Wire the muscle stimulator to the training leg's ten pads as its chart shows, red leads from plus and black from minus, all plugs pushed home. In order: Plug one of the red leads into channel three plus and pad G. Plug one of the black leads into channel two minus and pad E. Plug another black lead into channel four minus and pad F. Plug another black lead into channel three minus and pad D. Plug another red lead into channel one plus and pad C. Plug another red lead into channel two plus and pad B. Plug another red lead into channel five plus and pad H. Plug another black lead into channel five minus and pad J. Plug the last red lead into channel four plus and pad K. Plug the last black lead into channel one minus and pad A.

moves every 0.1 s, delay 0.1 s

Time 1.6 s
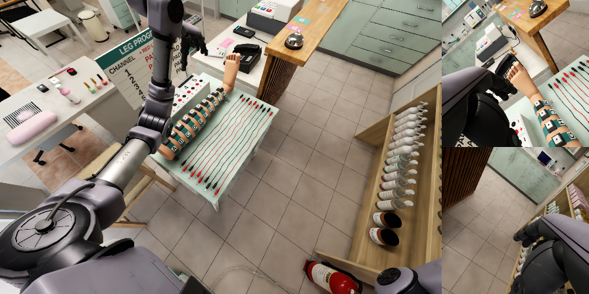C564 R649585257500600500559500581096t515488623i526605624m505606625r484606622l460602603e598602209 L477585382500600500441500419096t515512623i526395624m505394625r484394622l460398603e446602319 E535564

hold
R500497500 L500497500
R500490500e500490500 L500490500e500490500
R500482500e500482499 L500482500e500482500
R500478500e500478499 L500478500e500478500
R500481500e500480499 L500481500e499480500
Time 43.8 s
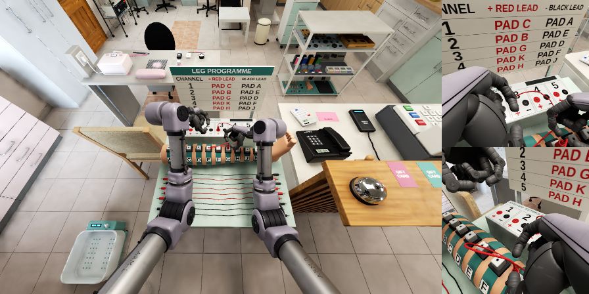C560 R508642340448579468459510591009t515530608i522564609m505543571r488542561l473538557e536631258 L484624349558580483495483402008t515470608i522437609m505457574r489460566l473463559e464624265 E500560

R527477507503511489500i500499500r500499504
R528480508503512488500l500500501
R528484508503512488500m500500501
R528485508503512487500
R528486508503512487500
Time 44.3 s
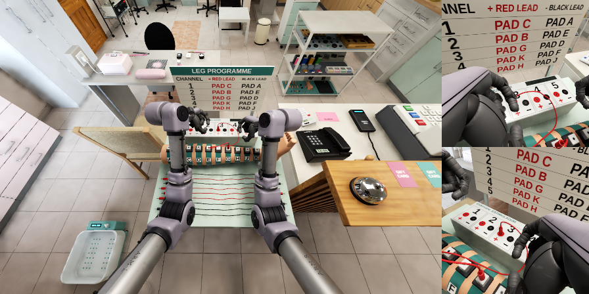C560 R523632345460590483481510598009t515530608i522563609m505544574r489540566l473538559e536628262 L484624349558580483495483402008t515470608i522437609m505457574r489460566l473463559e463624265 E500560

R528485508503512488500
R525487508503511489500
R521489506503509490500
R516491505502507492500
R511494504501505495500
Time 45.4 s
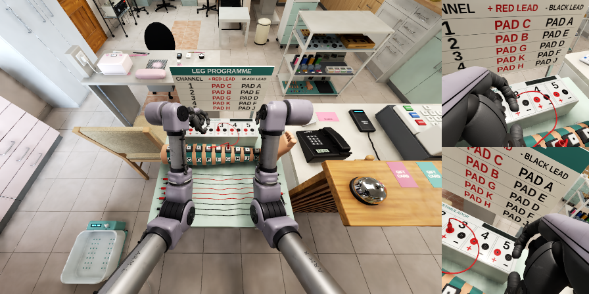C560 R539624349479598496506505600009t515530608i522563609m505544574r489540566l473538559e535624265 L484624349558580483495483402008t515470608i522437609m505457574r489460566l473463559e464624265 E500560

B485500500
B474499500
B464499500
B455499500
B447499500
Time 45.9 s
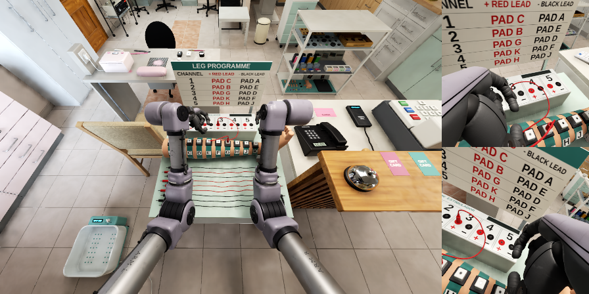C560 R542624348479598496506505600009t515530608i522563609m505544574r489540566l473538559e538625263 L488625348558580483494483402008t515470608i522437609m505457574r489460566l473463559e467625263 E500560

B441498500
B435498500
B432498499
B430498499
R500500500 B430498500
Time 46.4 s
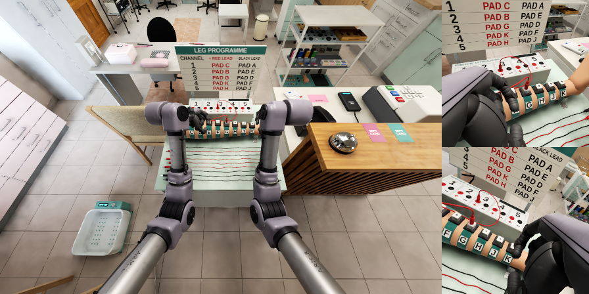C560 R541629345479598496507505600009t515530608i522563609m505544574r489540566l473538559e536630264 L486629345558580483494483402008t515470608i522437609m505457574r489460566l473463559e465630264 E500560

B434498500
B436498500
B441499500
B450499500
B457499500
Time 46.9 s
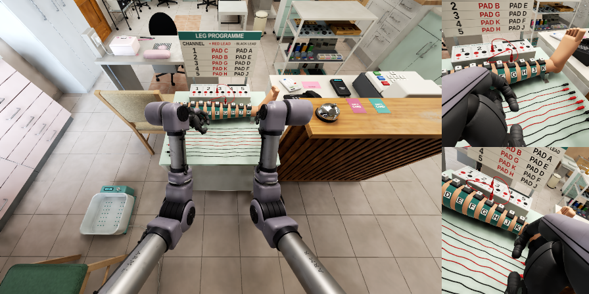C560 R539624346479598496506505600009t515530608i522563609m505544574r489540566l473538559e535624264 L485624345558580483494483402008t515470608i522437609m505457574r489460566l473463559e464624264 E500560

B467499500
B477499500
B488500500
hold
hold
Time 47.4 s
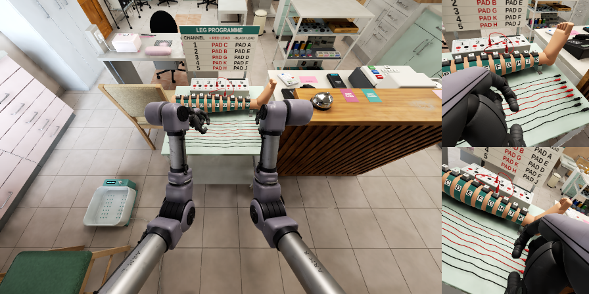C560 R540627348479598496506505600009t515530608i522563609m505544574r489540566l473538559e536628264 L485627348558580483494483402008t515470608i522437609m505457574r489460566l473463559e465628264 E500560

hold
hold
hold
R504505501500501498500 L492504501501499504500
R508510502500502496500 L484510502501498508500
R512516503501503494500 L476515503501497512500
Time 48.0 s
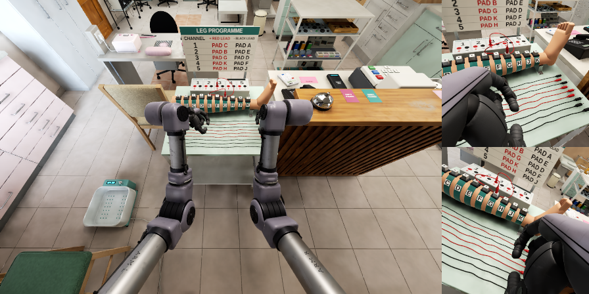C560 R541628348480598496507505600009t515530608i522563609m505544574r489540566l473538559e536628264 L484628348556581484495484401008t515470608i522437609m505457574r489460566l473463559e465628264 E500560

R515519503501503492500 L471518504502496515500
R517522504501504491500 L467520504503495517500
R518522505501504490500 L465521505503495518500
R518524504501504490500 L464522505503495519500
R518523504501504490500 L464523505503495519500
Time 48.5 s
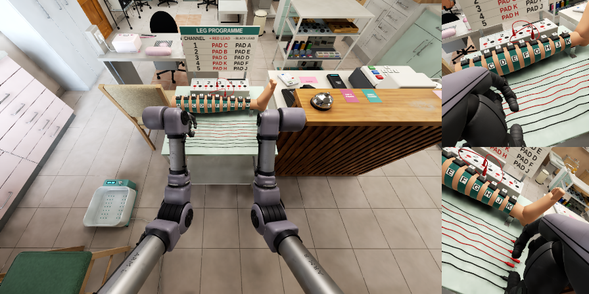C560 R549638350494600498513503599009t515530608i522563609m505544574r489540566l473538559e537631261 L468638351534594491507488401008t515470608i522437609m505457574r489460566l473463559e463630262 E500560

R518524504501504490500 L465523505503495520500
R518524505502504490500 L465524505503495520500
R518524505502504490500 L466525505503495520500
R517526504501504489500 L467526505503495520500
R516526505501504488500 L469527505502496519500
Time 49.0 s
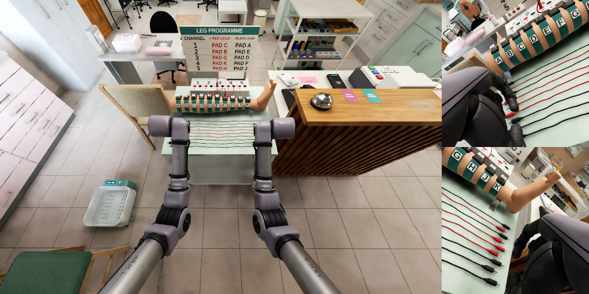C560 R560651353512599500521498598009t515530608i522563609m505544574r489540566l473538559e539635257 L448651354500600497518497402008t515470608i522437609m505457574r489460566l473463559e460634258 E500560

R515529505501503487500 L470529505502496520500
R514532505501502486500 L474532506502497520500
R512534505501502485500 L480535506502498520500
R509532505501501485500 L487533505502499517500
R505528504501500487500 L493529504502500514500
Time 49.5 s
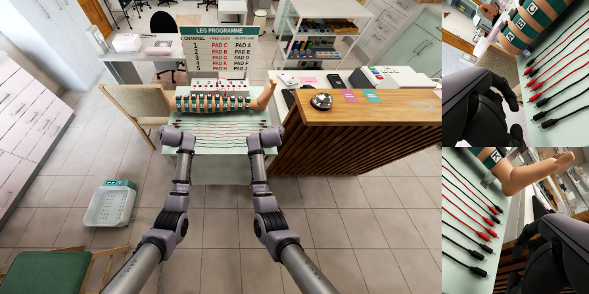C560 R568666355535594499525492597009t515530608i522563609m505544574r489540566l473538559e540637254 L432666357466594499523508403008t515470608i522437609m505457574r489460566l473463559e458637255 E500560

R503523503501500490500 L497523503501500511500
R502516503501500493500 L498517502500500507500
R502507502 L499508502500501503500
hold
L500500500501500500500
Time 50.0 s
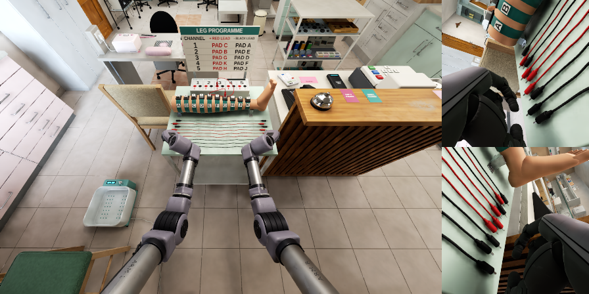C560 R571676357550587500523487596009t515530608i522563609m505544574r489540566l473538559e540638253 L429676358451587500522512403008t515470608i522437609m505457574r489460566l473463559e458638254 E500560

hold
hold
hold
R500500500500500499500
L500500501
hold
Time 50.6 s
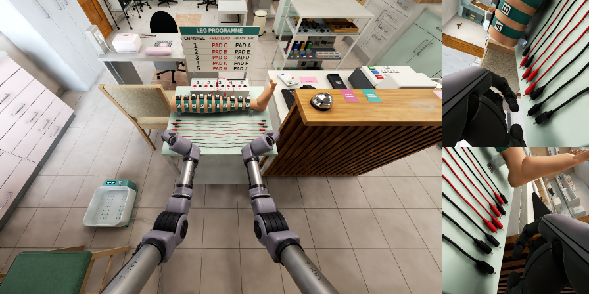C560 R571676357550587500523487596009t515530608i522563609m505544574r489540566l473538559e540638253 L429676359450587501521513403008t515470608i522437609m505457574r489460566l473463559e458638254 E500560

hold
hold
R499503500500500497500 L500502500500500504500
R499505501500500494500 L500505501500500507500
R499507501500499491500 L501508501500501510500
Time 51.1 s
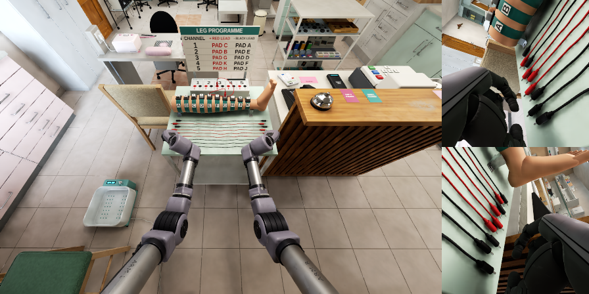C560 R571676357551586500523487596009t515530608i522563609m505544574r489540566l473538559e540638253 L429676359450586501521513403008t515470608i522437609m505457574r489460566l473463559e458638254 E500560

R499508501500499488500 L501509502500501512500
R499511500500499486500 L502510502500501514500
R499511501500499485500 L501511502500501515500
R498510502500499486500 L502510502500501514500
R498509502500499488500 L501509502500501512500
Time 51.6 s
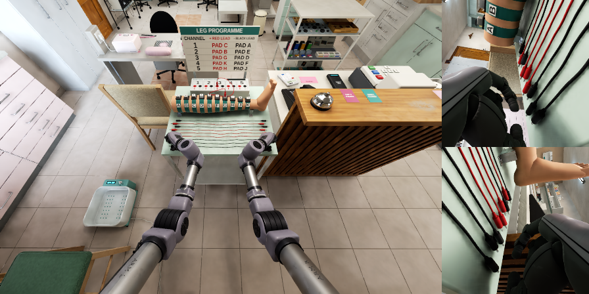C560 R571681357569572500518482597009t515530608i522563609m505544574r489540566l473538559e539637254 L429681360430572501516518403008t515470608i522437609m505457574r489460566l473463559e459636256 E500560

R499507501500499491500 L500507502500501510500
R501506500500500494500 L500506501501501507500
R501508500501500497500 L500508499
R501511499 L499510498
R500511496500500500500 L499509496
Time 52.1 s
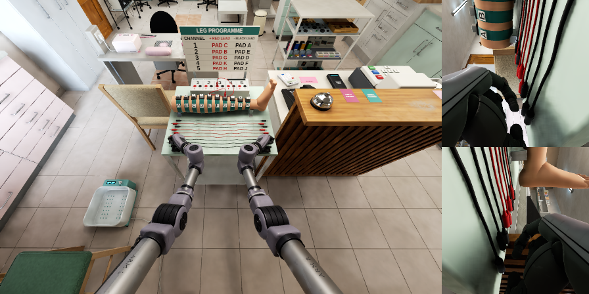C560 R571684358579561501515480597009t515530608i522563609m505544574r489540566l473538559e540634258 L429684360420560503512521403008t515470608i522437609m505457574r489460566l473463559e458633260 E500560

R500507496 L500506495
R500505495 L500505494
R500504494 L500504493
R500504493 L500503492
R500505493 L500503492
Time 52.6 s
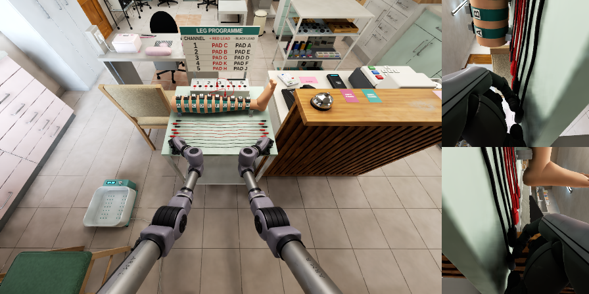C560 R571688356580561501515479597009t515530608i522563609m505544574r489540566l473538559e540636256 L428688358420560503512521403008t515470608i522437609m505457574r489460566l473463559e457635257 E500560

R500506495 L499504494
R500507496 L499503496
Ri500501501 Lt501501501
L500502498
hold
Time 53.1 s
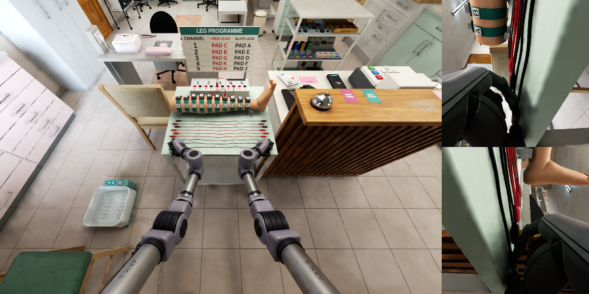C560 R571689354579561502515478597008t515530608i522562609m505544574r489540566l473538559e540637254 L428689355420560503512521403007t515469607i522437609m505457574r489460566l473463559e457638255 E500560

Rt502499501 Lt501502501
Li500499501
Lt501503502
hold
Rt502499501i500502501
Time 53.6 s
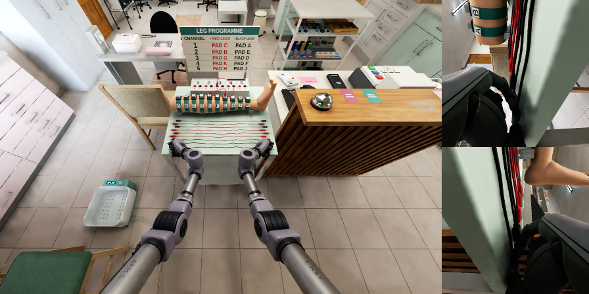C560 R571689354579561501515479597008t514530608i522562609m505544574r489540566l473538559e540637254 L428689355420560503512521403007t515469608i522437609m505457574r489460566l473463559e458638255 E500560

Rt503499501 Lt502503501
Rt502502500i500498500 Lt501499501i500503500
Rt501505500i499495500 Lt501496500i500505499
Li500506499
Ri500495500 Lt501496500i500505500
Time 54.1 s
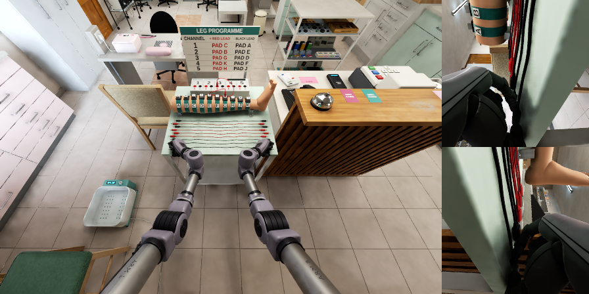C560 R571689354580561501515479597006t515532608i522562610m505544574r489540566l473538559e540637254 L429689355420560503512521403006t515469609i522439610m505457574r489460566l473463559e458638255 E500560

Rt500502500i499495500 Li499505500
Rt500502500i499495500 Lt500501500i500500501
Rt500498500i500499500 Lt500499498i500502498
Rt501502498i500496497m500500499r500500499l500500499 Lt501495497i500505497m500500497r500500497l500500498
Rt501506496i499493495m500500497r500500497l500500497 Lt501492496i499508495
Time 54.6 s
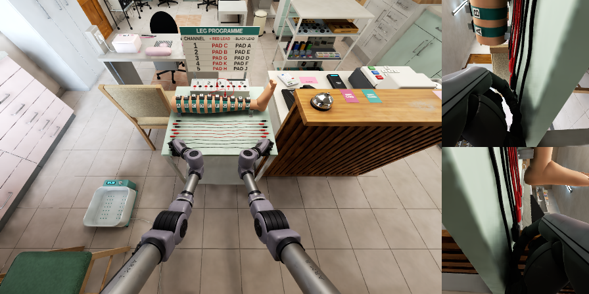C560 R571689354579561501515479597001t515535609i522558610m505544574r489540566l473538559e540637254 L429689355420560503512521403002t515466608i522442610m505457574r489460566l473463559e458638255 E500560

Rt501508496i499492495 Lm500500497r500500497l500500497
Rm500500497r500500497 Lt501492497i499508496m500500497r500500497
R500503498t501508497m500500497r500500497l500500498 L500503499m500500497l500500498
Rm500500497l500500498 Lm500500497r500500497l500500498
Rm500500497r500500497l500500498 L500503498499500500500m500500497r500500497l500500498
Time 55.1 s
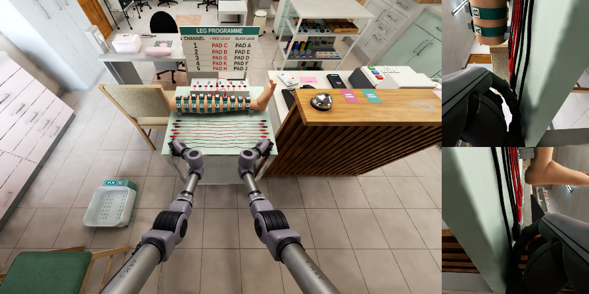C560 R571689354580561501515479597000t515536607i522557609m505544570r489540562l473538556e540637254 L428689355420560503512521403000t515465607i522443608m505457569r489460561l473463556e458637255 E500560

R500501499t502507497i499492496m500500497l500501498 L500501498
R499496500499499502500m500500497r500501497l500501498 L500496500499500498500m500500497r500499497l500499498
R498490502499499505500 L501490502499501495500
R497481506499499508500t501506498i499493497m500500497r500501498l500501498 L503481506499501492500t502494498i500506497m500499498l500499498
R497474508498499511500t501505499i499494498r500501498 L504474508499501489500t502496498i500504498m500499498r500499499
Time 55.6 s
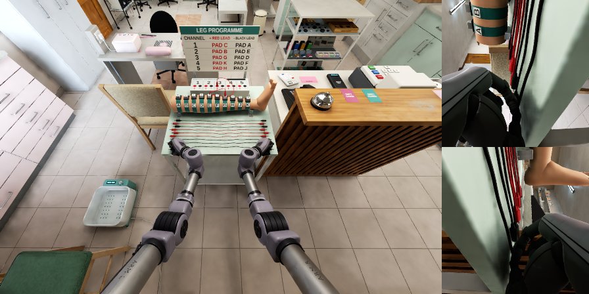C560 R571687354577563501514481597000t515536607i522557609m505544565r488541558l473539553e540638253 L429687356422563503512519403000t515465608i522443609m505457565r488459557l473462553e458638254 E500560

R495467510498498515500t501503499i500496499m500501498r500501499 L505466511498502485500i500505498r500498499l500499499
R494463511498498517500t502504498i500496498r500501499l500501499 L506463512498502483500t501494498i499506497m500499499l500499499
R493461511498498518500t502505498i500495497 L507461513498502482500t501493497i499507496l500499499
R493460510498497518500t501506497i499494496 L507461512498503481500i499508496l500499499
R493459509498497518500t501507497i499493496 L507459513497503481500t502492497
